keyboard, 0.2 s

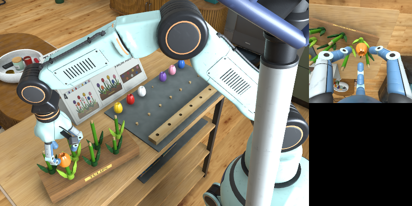R -271 649 495, 0 100 1, -93 0 -36, 49, tips 0 -33 146, 28 16 147, -28 17 147. Base. Camera 833, 0 68 73, 100 0 0

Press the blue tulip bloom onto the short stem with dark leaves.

> d5 r36 w8
